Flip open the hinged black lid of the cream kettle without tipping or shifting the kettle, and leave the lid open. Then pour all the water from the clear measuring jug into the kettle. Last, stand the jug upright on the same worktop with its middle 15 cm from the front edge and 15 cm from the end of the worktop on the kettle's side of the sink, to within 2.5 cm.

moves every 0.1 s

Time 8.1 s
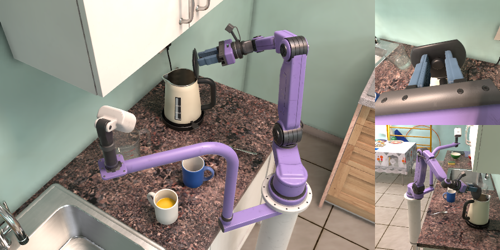C544 R512710557405532505505500600042e581659496

hold
hold
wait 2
R507498497500500500512
R516496491e512498491
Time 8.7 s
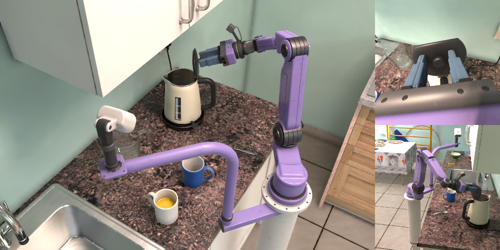C544 R515709556405532505505500600042e582659495

R522497478500499500500
R522499464500497499500
R514506454500494496500
R504513449501492495500
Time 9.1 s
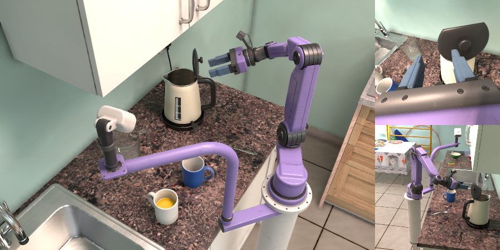C544 R522710539406535500499499600054e588658483

R492519450501490494500
R481524454501490494500
R472528461501490494500
R466529467501491494500
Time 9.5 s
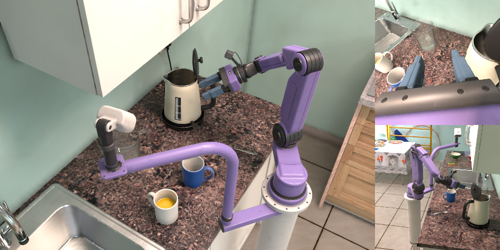C544 R513722520411544487485498599054e586658476

R462529474500491494500
R460529479500492495500
R459530484501493496500
R458530487501493496500
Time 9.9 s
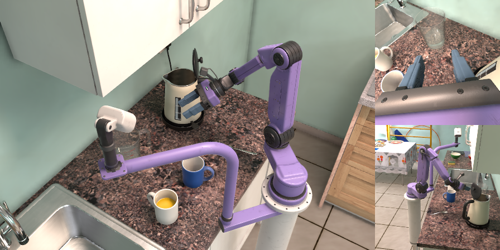C544 R494735511417550477473499596054e573658485

R456529490501493495500
R457529492501494495500
R461527493501494496500
R466523494501495497500
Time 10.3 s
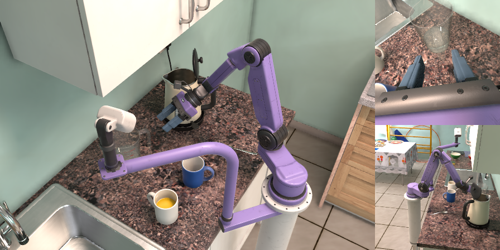C544 R476748507423556469463500593054e553662495

R476516496500497498500
R487509498500498499500
R495504499
hold
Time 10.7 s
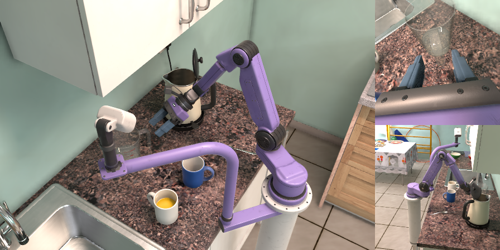C544 R471751505425557467460500592054e545665498

hold
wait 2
R494504498500499500494
R487509495500497500500
R482513492500496500500
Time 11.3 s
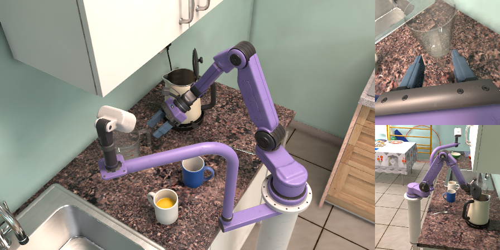C544 R468753504426557466458500591054e542667499

R481515491500497500500
R484513492
R487510494
R490507496
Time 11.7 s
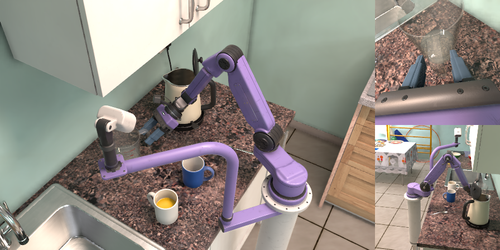C544 R461759501427557464456500590048e534671500

R492506496
hold
R499501499
R500500500
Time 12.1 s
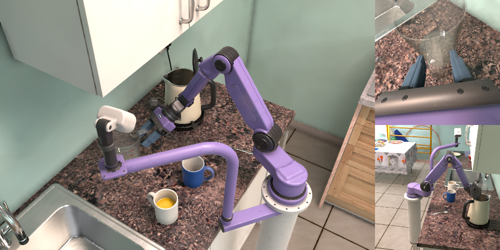C544 R459761500427557464456500590048e532672500

R500500500500500500460
R500500500500500500460
R500500500500500500460
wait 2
R500500500500500500474
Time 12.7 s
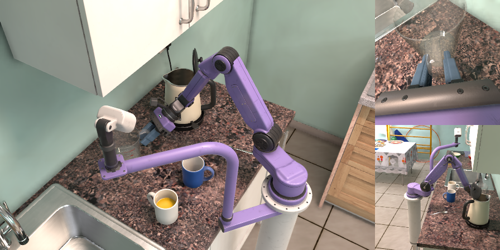C544 R459761500427557464456500590026e532672500

hold
hold
hold
hold
